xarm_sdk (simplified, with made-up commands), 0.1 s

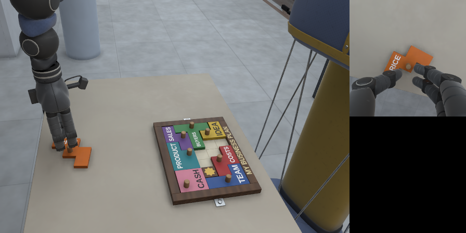R 884 -157 61, -2 4 -100, 1 100 4, 23, tips 0 -24 177, 15 22 178, -15 21 178. Camera 945 508 620, -40 -69 -61, -88 46 6
arm.set_servo_cartesian([883.5, -157.1, 60.7, 177.5, -1.4, 179.7])
arm.set_gripper_position(128)
arm.move_thumb(0.0, -23.7, 176.6)
arm.move_index(15.2, 22.1, 178.0)
arm.move_middle(-15.2, 21.5, 178.0)

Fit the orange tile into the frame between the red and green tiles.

arm.set_servo_cartesian([883.3, -156.4, 54.2, 177.5, -1.4, 179.7])
arm.set_gripper_position(96)
arm.move_thumb(0.0, -18.7, 176.6)
arm.move_index(15.2, 17.1, 178.0)
arm.move_middle(-15.2, 16.5, 177.9)
